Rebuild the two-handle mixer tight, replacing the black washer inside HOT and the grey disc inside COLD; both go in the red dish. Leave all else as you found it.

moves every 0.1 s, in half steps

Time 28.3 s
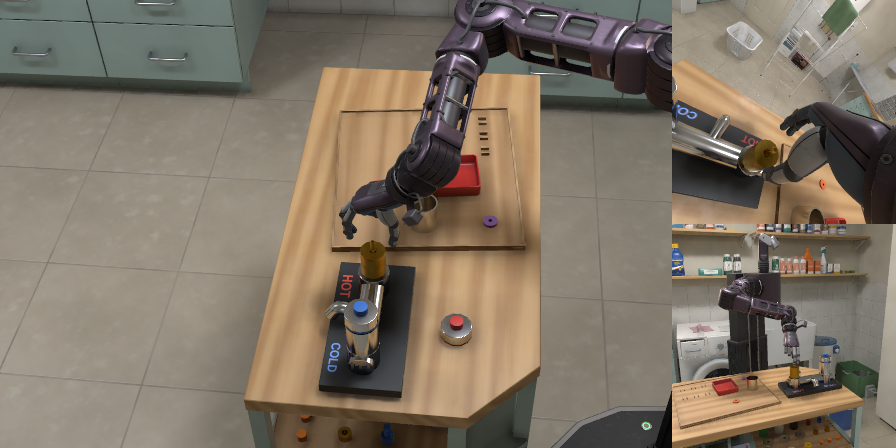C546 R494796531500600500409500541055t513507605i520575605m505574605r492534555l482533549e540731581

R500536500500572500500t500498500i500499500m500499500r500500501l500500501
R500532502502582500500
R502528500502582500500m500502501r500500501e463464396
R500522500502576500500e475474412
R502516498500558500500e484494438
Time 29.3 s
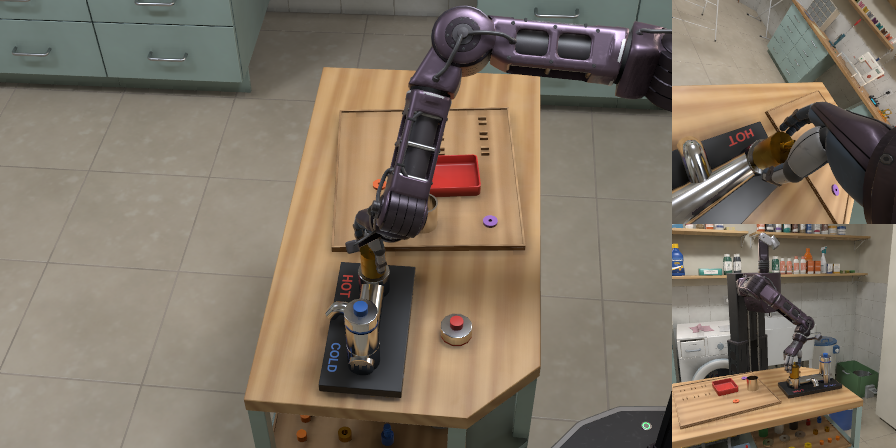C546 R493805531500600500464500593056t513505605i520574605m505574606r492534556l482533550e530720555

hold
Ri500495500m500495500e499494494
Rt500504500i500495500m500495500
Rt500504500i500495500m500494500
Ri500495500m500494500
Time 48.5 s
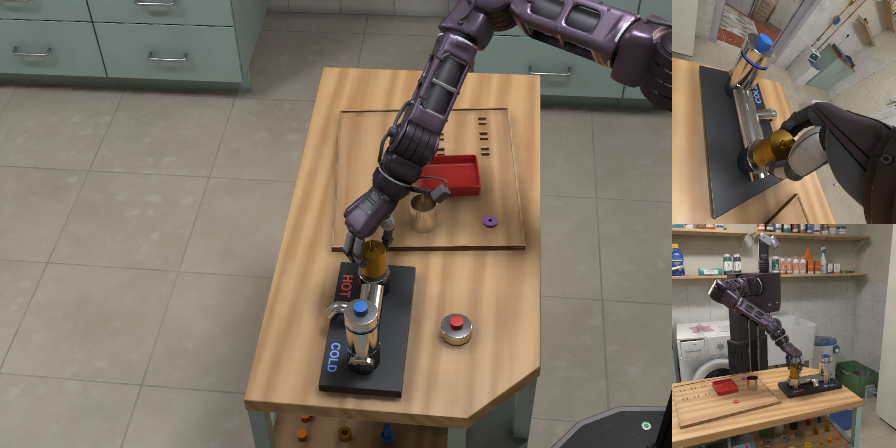C546 R493805531500600500417500444034t513514604i520562606m505561605r492534548l482534543e546725589

R504500499500456500500r499501499l500501499e493476489
R504500501500458500500e495488493
R504500501500458500500
R504502499500450498500
R504500499500444498500
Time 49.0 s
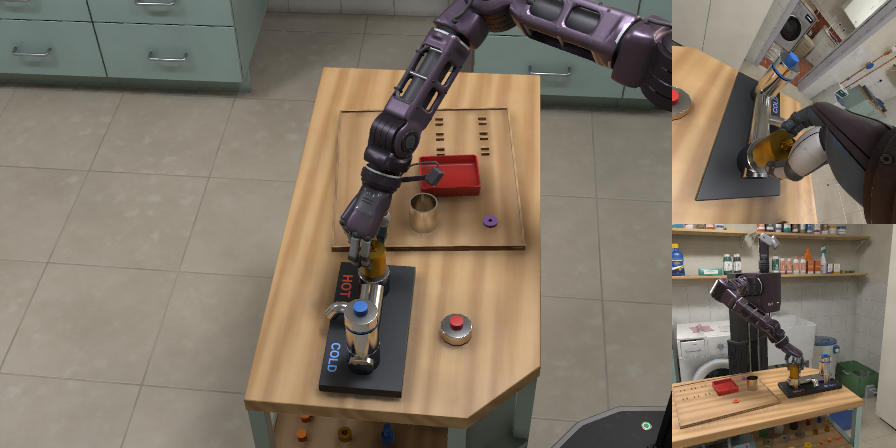C546 R493805531500600500449500414034t512514604i520562606m505561606r491535547l482535543e545724588

R504500501500438498500
R506500499500436498500
R506500501500414498500
R506500501500392498500
R506502501500376498500
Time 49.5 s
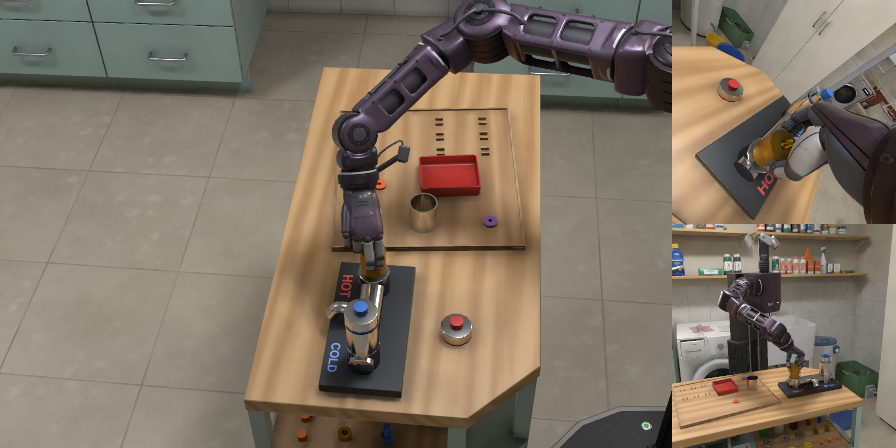C546 R493805531499600500518501402034t512515604i520562606m505562606r491535547l482535543e542734583

R506500501500382498500e447526400
R506500501500422498500
R506500501500468498500
hold
hold
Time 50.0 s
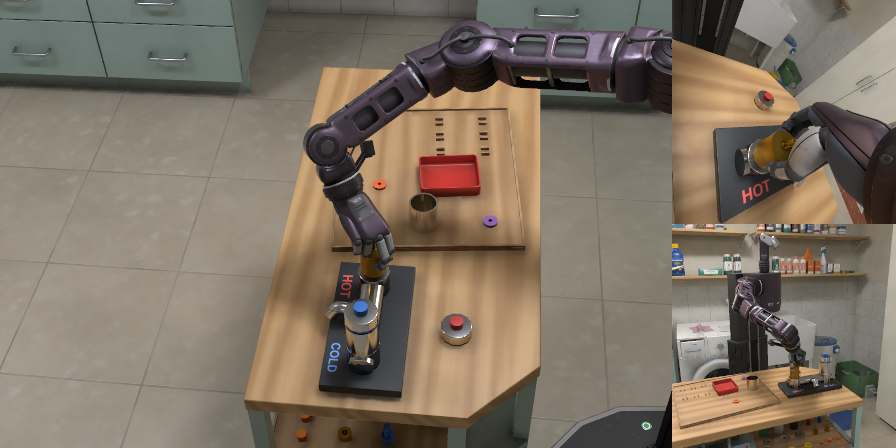C546 R493805531499600499560500420034t510515604i520562606m505561606r491535547l482535543e535738570

R504500501502500498500
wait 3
R502498500500500500500
hold
Rt503516497i499489497m500489496r500501499
hold
Rt501510499i500493499m500493498r500501500
Rt500502500i500499500m500499500r500499500
Rt500498500i500502500m500502500
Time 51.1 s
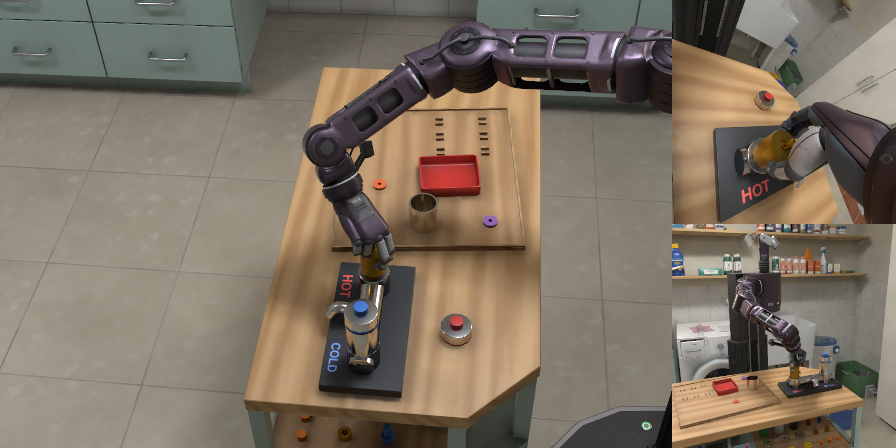C546 R493805531500600500560500420035t511514604i520562606m505562606r491536547l482535543e535738569

Rt500497500i499504500m500504500r500499500
Rt500492500i499509500m500509500r500500501l500500501
Rt501494500i500508500m500509500r500501504l500499503
Rt501497500i500505500m500506500r500500504l501497504
Ri500501500m500501500r500499503l501498504
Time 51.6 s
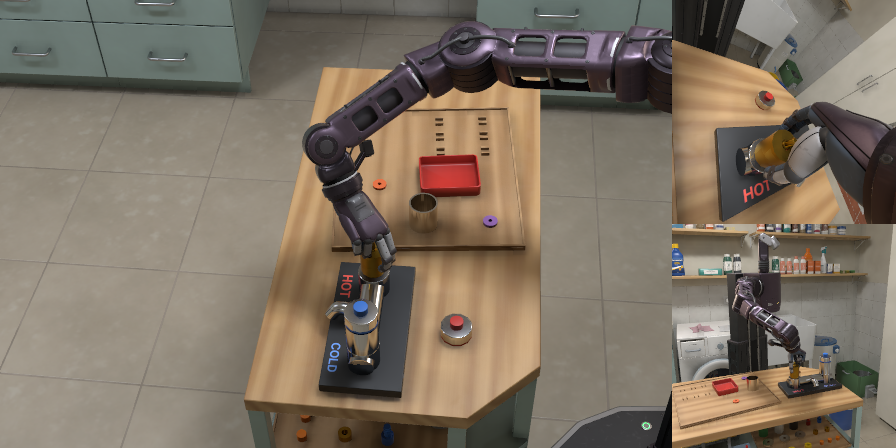C546 R493805531500600500560500420052t512507604i520572606m505572606r492535550l482534545e535738569

R504498498500518500500i500499500r500498503l500500502
R504500499502562500500r500498503l500500501
R504500503502602500500l500500501
R504498503500622500500r500500502l500500501e555474596
R504496499498616500500l500500501
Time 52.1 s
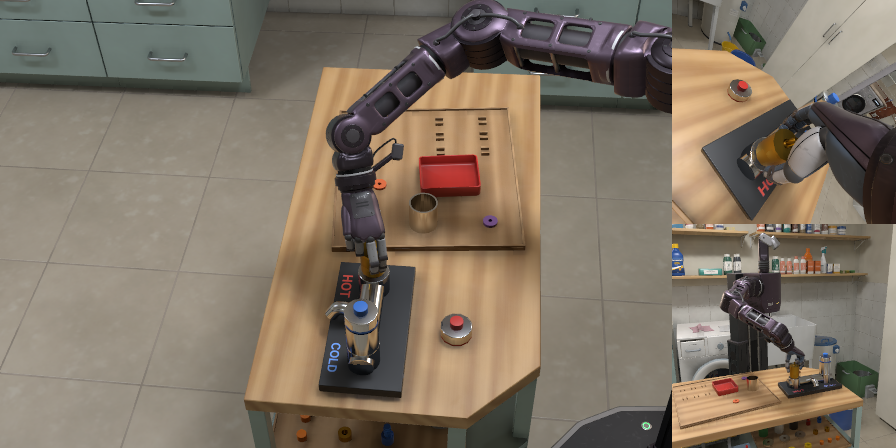C546 R493805532500600502507501400050t512508604i520571606m505571606r492533554l482533548e542735583

R503498496498594500500l500500501
R501498496498572502500r500501501l500500501e520468528
R502500498500560502500l500500501
R502498500500558500500l501500501
R504498499498556498500e505484507
